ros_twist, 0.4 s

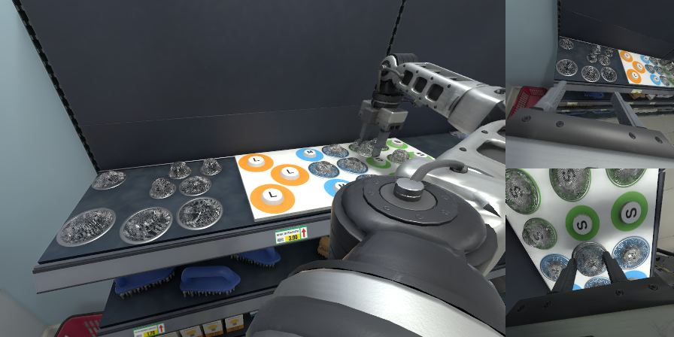R 89 -719 1095, 1 0 -100, -71 71 -1, 49. L 374 -5 1247, 38 -73 -57, -84 -53 12, 83. Base. Head -58 33. Camera 87 -75 1373, 45 -71 -54, -85 -53 0

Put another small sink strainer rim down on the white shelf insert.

right_twist: {linear: {x: -0.087, y: -0.094, z: -0.051}, angular: {x: 0.00, y: 0.00, z: 0.00}}
right_gripper: {position: 0.041}
left_twist: {linear: {x: 0.000, y: 0.000, z: 0.000}, angular: {x: 0.00, y: 0.00, z: 0.00}}
left_gripper: {position: 0.083}
cmd_vel: {linear: {x: 0.000, y: 0.000}, angular: {z: 0.000}}
head: {pan: 0.00, tilt: 0.00}
